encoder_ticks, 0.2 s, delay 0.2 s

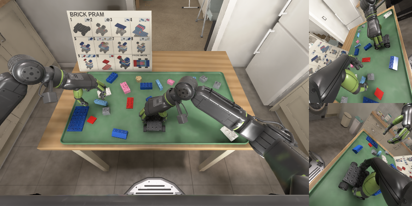R joints 41 26 -57 102 68 -71 -33, 393 2 37, 0 0 -100, 0 100 0, 58, tips 15 10 124, 24 83 125, 7 84 125, -10 42 56, -22 42 51. L joints 29 57 -24 115 78 -74 -18, 427 235 141, 0 0 -100, -57 82 0, 50, tips 15 -14 124, 24 -79 125, 6 -79 125, -10 -40 66, -21 -39 59. Torso joints 457. Base. Head 0 55. Camera 95 1 595, 57 0 -82, 0 -100 0
2514,2340,1399,3209,2817,1241,1676,58,15,10,124,24,83,125,7,84,125,-10,42,56,-22,42,51,2378,2694,1774,3362,2939,1203,1839,50,15,-14,124,24,-79,125,6,-79,125,-10,-40,66,-21,-39,59,457,0,0,2048,2048,2675

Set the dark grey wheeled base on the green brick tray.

2514,2340,1399,3208,2816,1242,1675,77,15,0,124,24,93,125,7,94,125,-10,41,59,-22,40,53,2378,2694,1774,3362,2939,1203,1839,51,15,-14,124,24,-79,126,6,-80,125,-9,-41,66,-21,-39,59,457,0,0,2048,2050,2674
